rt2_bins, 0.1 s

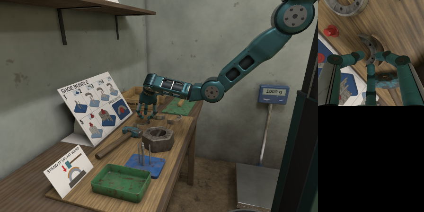R 591 -270 77, 17 -21 -96, -9 97 -23, 26, tips 0 -25 152, 17 10 152, -17 10 152. Base. Camera 483 731 501, 3 -94 -35, -100 -3 -2

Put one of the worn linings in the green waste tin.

0 126 130 126 133 129 119 216 128 130 127 125 126 127 131 126 127 128 128 128
